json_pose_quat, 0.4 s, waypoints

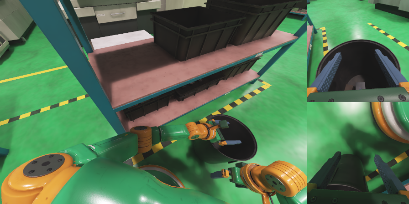R 218 -246 275, 0 0 -100, 0 100 0, 80. L 411 -270 320, 39 -86 -34, -91 -41 -1, 80. Camera 124 21 782, 60 19 -78, 30 -95 0
{"right": {"position": [0.218, -0.246, 0.275], "rotation": [0.001, 0.000, -1.000, -0.001], "gripper": 0.080}, "left": {"position": [0.411, -0.270, 0.320], "rotation": [0.309, 0.686, -0.448, 0.483], "gripper": 0.080}}

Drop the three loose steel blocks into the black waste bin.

{"right": {"rotation": [0.001, 0.000, -1.000, 0.000]}, "left": {"position": [0.415, -0.246, 0.378], "rotation": [0.251, 0.713, -0.495, 0.428]}}
